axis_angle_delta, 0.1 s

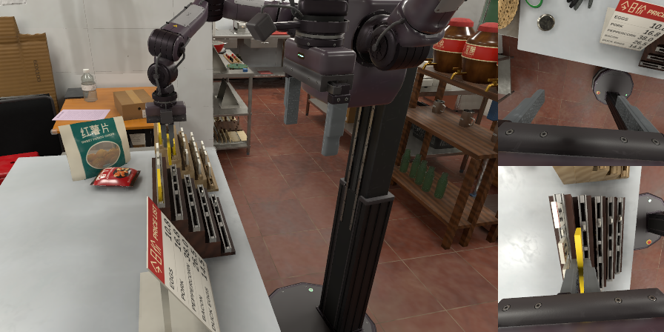R 534 -138 291, 0 0 -100, -99 11 0, 7. L 406 453 546, 0 0 -100, 0 -100 0, 110. Base. Camera 664 895 743, -31 -83 -46, -94 34 3

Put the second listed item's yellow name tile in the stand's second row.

right position: 0.2 5.1 -1.0; rotation: 0.71 -0.71 0.02 0.2; gripper: 0.0
left position: 0.0 0.1 0.0; rotation: -0.17 -0.98 0.01 0.1
base: 0.0 0.0 0.0
